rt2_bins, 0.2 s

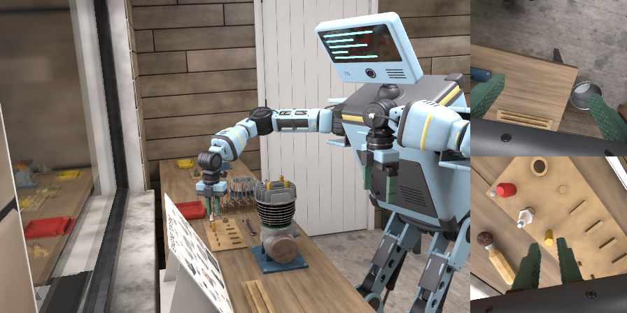R 549 -462 87, 0 -1 -100, -65 76 -1, 22. L 389 205 302, 0 -1 -100, 34 94 -1, 110. Base. Camera 1253 959 672, -49 -84 -23, -86 51 -6

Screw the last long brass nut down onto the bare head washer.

0 129 129 123 129 128 127 203 128 128 128 128 128 128 0 128 128 128
